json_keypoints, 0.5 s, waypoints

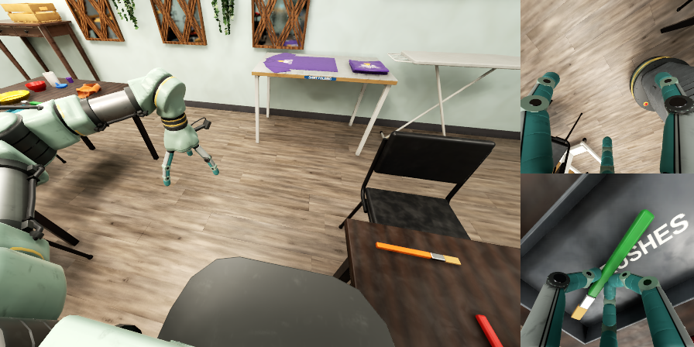R 230 -755 26, 0 0 -100, -39 92 0, 8, tips 0 -18 144, 5 8 140, -5 8 141. L 492 318 135, 0 0 -100, 0 -100 0, 142, tips 0 82 147, 71 -41 147, -71 -41 147. Base. Camera 104 15 535, 70 15 -70, 20 -98 0
{"right": {"points": [229.9, -754.6, 145.5, 235.4, -768.3, 25.6, 224.5, -742.1, 25.4], "thumb": [0.0, -18.0, 144.3], "index": [4.6, 7.9, 140.2], "middle": [-5.4, 7.8, 140.7]}, "left": {"points": [492.2, 318.5, 255.4, 491.9, 237.4, 135.4, 491.9, 399.5, 135.4], "thumb": [0.0, 82.0, 146.6], "index": [71.1, -41.0, 146.5], "middle": [-71.1, -41.0, 146.5]}, "base": [0.0, 0.0, 0.000]}

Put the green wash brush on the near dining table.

{"right": {"points": [229.6, -754.8, 181.3, 237.1, -773.5, 61.4, 221.9, -737.2, 61.2], "thumb": [0.0, 10.9, 126.6], "index": [-18.2, -10.9, 118.0], "middle": [18.4, -10.8, 117.8]}}
